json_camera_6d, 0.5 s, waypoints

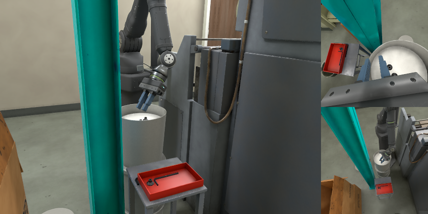R -76 0 966, -46 88 -15, -68 -24 69, 26. Camera 481, 2 -95 -32
{"arm": {"position": [-0.076, 0.000, 0.966], "rotation": [-0.572, -0.416, -0.707, -0.680, -0.241, 0.692], "gripper": 0.026}}

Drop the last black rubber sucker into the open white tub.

{"arm": {"position": [-0.027, 0.106, 0.794], "rotation": [-0.558, -0.462, -0.689, -0.668, -0.242, 0.703], "gripper": 0.026}}
